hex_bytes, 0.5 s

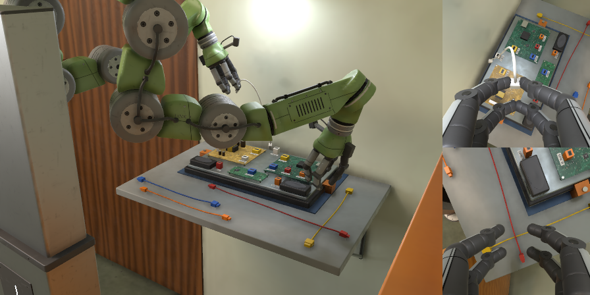R 251 482 962, -15 96 21, 81 0 59, 30, tips 19 -23 147, 18 23 147, -18 23 147, -18 -23 147. L 33 335 1315, 46 88 -8, -18 1 -98, 6, tips 18 9 146, 18 -13 145, -18 -4 145, -18 4 145. Base. Camera 618, 0 38 93, 100 0 0

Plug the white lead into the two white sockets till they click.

7EF7FB8018088097DCC2C8008008008008008008008008008008008007E9BC8831550880CBAFFF800800800800800800800800800800800800800800800
